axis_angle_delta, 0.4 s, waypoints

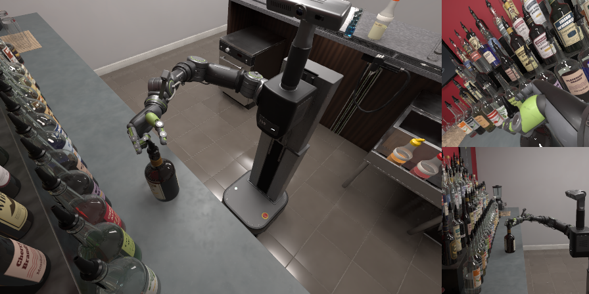R 607 -45 227, 19 96 -20, 98 -19 0, 32, tips 16 18 114, 17 82 113, 7 50 70, -12 46 64, -26 44 58. Camera 723 324 650, -45 -45 -77, -73 68 3

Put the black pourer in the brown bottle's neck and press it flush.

position: -0.8 -4.1 1.5; gripper: 3.2; thumb: 0.0 -0.1 0.0; index: 0.0 0.1 0.0; middle: 0.0 0.0 0.0; ring: 0.0 0.0 -0.1; little: 0.0 0.0 0.0
